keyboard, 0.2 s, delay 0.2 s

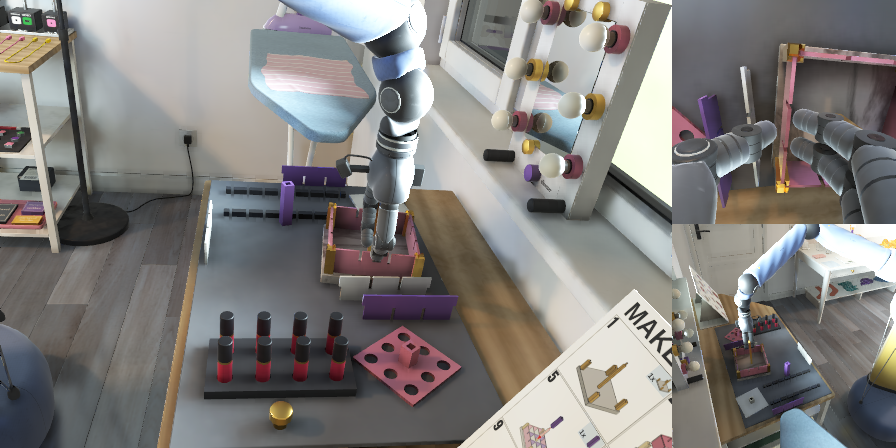R 121 479 784, 0 100 9, -1 -9 100, 14, tips 0 -19 176, 15 18 178, -15 18 178. Base. Camera 1337, 5 50 87, 99 -11 0

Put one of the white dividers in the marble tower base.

> a9 f13 s18 i4 q2 B 0 0 0.1
